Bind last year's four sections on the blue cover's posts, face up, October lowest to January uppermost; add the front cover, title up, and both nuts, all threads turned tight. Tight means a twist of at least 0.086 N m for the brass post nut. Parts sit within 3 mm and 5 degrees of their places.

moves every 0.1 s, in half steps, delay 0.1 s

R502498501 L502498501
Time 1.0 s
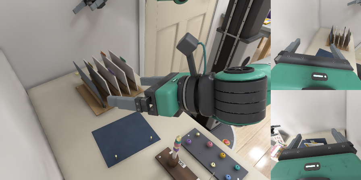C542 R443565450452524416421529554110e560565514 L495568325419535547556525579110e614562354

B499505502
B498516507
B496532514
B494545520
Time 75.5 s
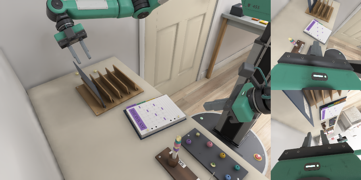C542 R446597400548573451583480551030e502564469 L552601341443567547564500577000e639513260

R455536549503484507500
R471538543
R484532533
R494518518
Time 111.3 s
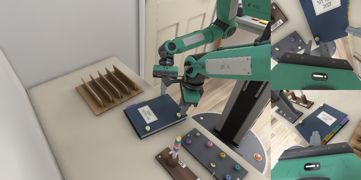C542 R528641394484557419402501520000e618602483 L544638369496600501503499600029e585532301

R503530500 L503520507
R502518497
R503508500
hold
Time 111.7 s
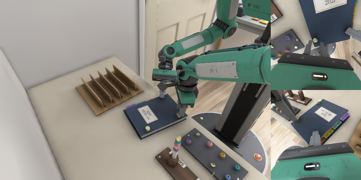C542 R528645394484556419402500520000e618602483 L545641370500600500500500600029e584534304

hold
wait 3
L501498498
hold
hold
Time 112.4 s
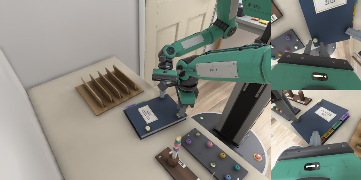C542 R528645394484556419402500520000e618602483 L544641370500600500500500600029e584534304

hold
L503500500498454499500
L503500500498410499500e509516494
L503498500500390500500
L501498498500388500500
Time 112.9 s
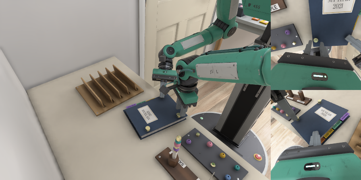C542 R528645394484556419402500520000e618602483 L545641370500600500470500595029e585536303

L501500498500388500500e514526491
L502500501500388500500
L502498501500388500500
L503498500500388500500e519528491
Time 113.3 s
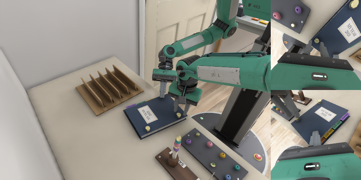C542 R528645394484556419402500520000e618602483 L544641370500600500410500544029e588541301

L501498498500386500500
L503500500500388500500
L501500498500388500500e519532494
L502500501500388500500
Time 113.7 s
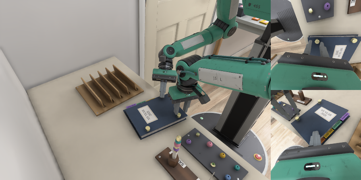C542 R528645394484556419402500520000e618602483 L545641370500600500410500457029e593550299

L502498501500388500500
L503500500500388500500e521534498
L501498498500388500500
L500498500500388500500
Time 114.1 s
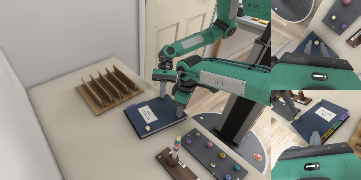C542 R528645394484556419402500520000e618602483 L545641369500600500468500405029e597557299

L503500500500388500500e525538503
L503500500500388500500
L503500500500388500500
L502500501500388500500e526540509
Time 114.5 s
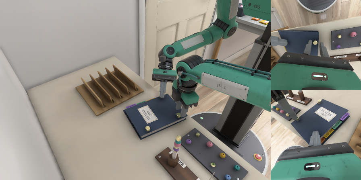C542 R528645394484556419402500520000e618602483 L544641370500600500538500407029e601563300

L502500501500388500500
L501498498500388500500
L503500500500388500500e528542515
L503500500499390502500
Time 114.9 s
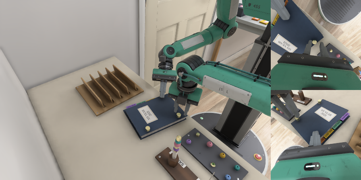C542 R528645394484556419402500520000e618602483 L545641370500600500593500464029e607572302

L502500501500388500500e526540521
L503500500500394500500
L501498498498432499500
L502500501500474500500
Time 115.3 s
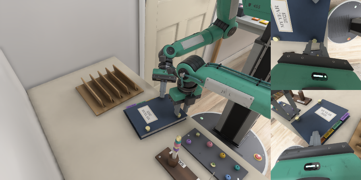C542 R528645394484556419402500520000e618602483 L545641370500600500589500546029e614582308

hold
hold
L496510502
L490522503
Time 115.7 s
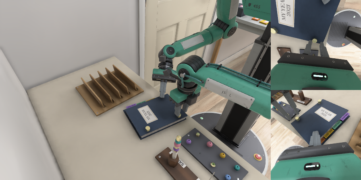C542 R528645394484556419402500520000e618602483 L545641370500600501586500551029e614582308

L493526503
L499520502
L502512501
hold
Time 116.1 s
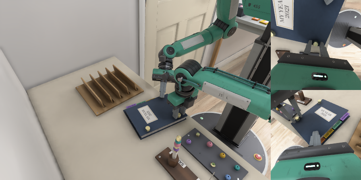C542 R528645394484556419402500520000e618602483 L543646370500600500586500551029e614583310

hold
L500498500500500500485
hold
hold
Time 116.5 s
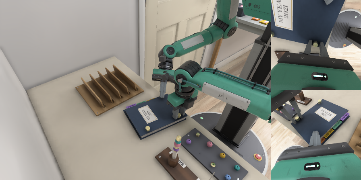C542 R528645394484556419402500520000e618602483 L543647370500600501586500550019e614584310

hold
hold
L502500501499500502495
L502500501499508502500
L500500500500546500500e483478486
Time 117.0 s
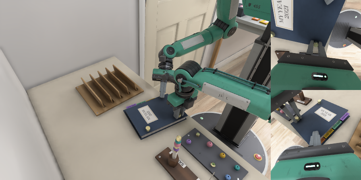C542 R528645394484556419402500520000e618602483 L543647370500600500587500550017e614584310

L500500500500586500500
L500498500500608500500e468456477
L499498502500612500500
L499498502500614500500e467456481
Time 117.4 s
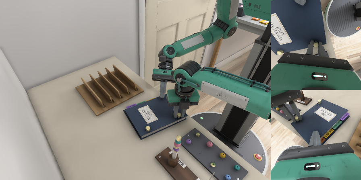C542 R528645394484556419402500520000e618602483 L543647370500600500600500492017e610578307

L499498502500614503500
L499498502500614503500e471456486
L499498502502614501500
L498498503500614500500
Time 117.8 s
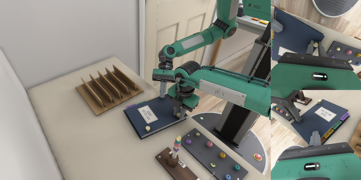C542 R528645394484556419402500520000e618602483 L543647370500600500563500422017e604569303

L498498503499614502500e472458495
L498498503500612503500
L498498503502612501500
L496496505502614501500e473462500
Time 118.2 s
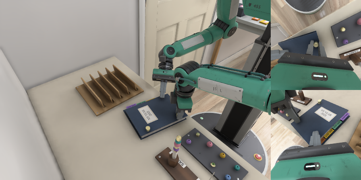C542 R528645394484556419402500520000e618602483 L543647370500600500488500401017e598561302

L496496505502614501500
L496496505500614503500
L498496506500614503500e477464505
L498496506502614501500
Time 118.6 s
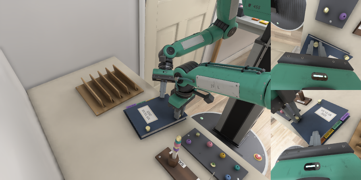C542 R528645394484556419402500520000e618602483 L543647369500600500420500440017e594554302

L498496506502614501500
L498496506502614501500e479466509
L498496506500614503500
L498496506500614503500
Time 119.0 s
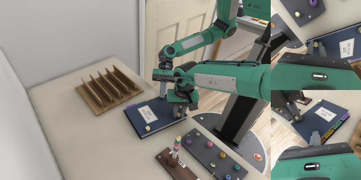C542 R528645394484556419402500520000e618602483 L543647369501600500404501527017e588545303

L498496506502614501500
L498496506502614501500e482472512
L498496506502614501500
L499496504500614503500
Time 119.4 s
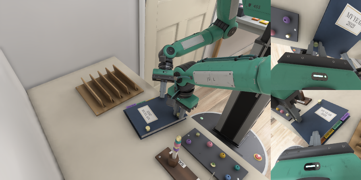C542 R528645394484556419402500520000e618602483 L543647369501600500445501583017e586541305

L499496504502614501500e495492504
L499496504502614501500e500500500
L499496504502614501500
L499496504502612501500
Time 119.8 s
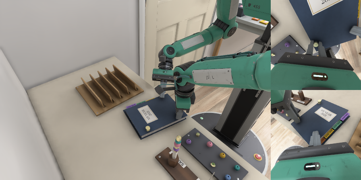C542 R528645394484556419402500520000e618602483 L543647369500600499522500598017e584539306

L499496504502606501500
L499496504502568501500
L499496504502528501500
hold
